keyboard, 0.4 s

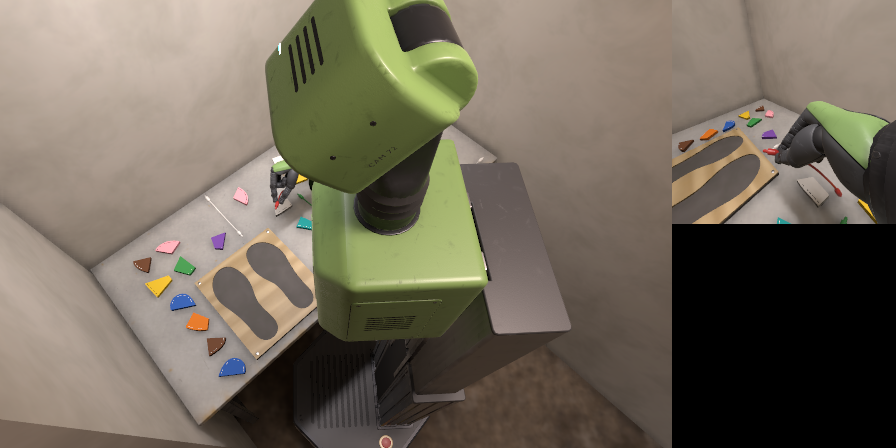R -148 972 629, -25 76 -60, -96 -11 26, 0, tips 15 40 125, 16 55 126, 7 45 63, -10 43 56. Base. Camera 1105, 1 87 49, 100 -1 0

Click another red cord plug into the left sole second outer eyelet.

> d10 f5 w1 i12 q10 j7 thumb 0 -1 0 index 0 1 0 middle 0 -1 3 ring 0 -1 3
